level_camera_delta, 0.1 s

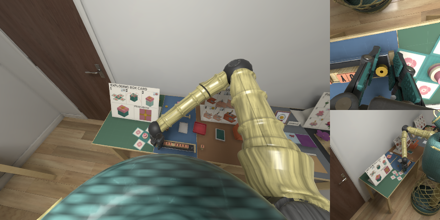R -50 774 300, 0 100 0, -81 0 58, 28. Base. Camera 821, 0 78 62, 100 0 0

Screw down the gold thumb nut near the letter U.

R495500505500542500489 B500500500
